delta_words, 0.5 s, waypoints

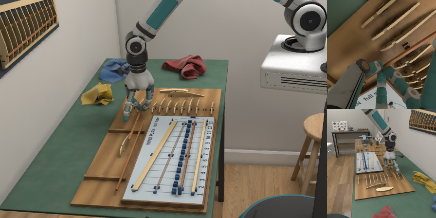R -120 791 1569, 1 100 6, 99 0 -16, 5, tips 0 -9 147, 112 -36 129, 7 9 148, -6 9 148, -110 -36 131. Base. Camera 840, -2 46 89, 100 5 0

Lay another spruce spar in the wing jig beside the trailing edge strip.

R right 36 up 36 near 84 cw 1 close 5t500509495i500500500m496494497r503495497l500500500 B500500500
